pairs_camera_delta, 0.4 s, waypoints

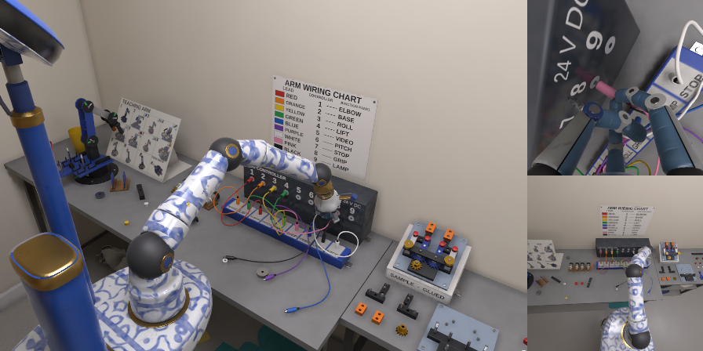R 247 147 1507, 28 60 75, -59 72 -35, 15, tips 0 28 100, 7 4 144, -8 6 144. Base. Camera 1841, 1 -85 -53

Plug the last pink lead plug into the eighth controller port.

position x=+4 y=-4 z=+3 rotation rx=+0.1 ry=+0.1 rz=-0.2 grip=-15 thumb thumb_x=+0 thumb_y=+0 thumb_z=+0 index index_x=-12 index_y=-5 index_z=-8 middle middle_x=+12 middle_y=-7 middle_z=-8 | base forward=+0 left=+0 turn_left=+0.0
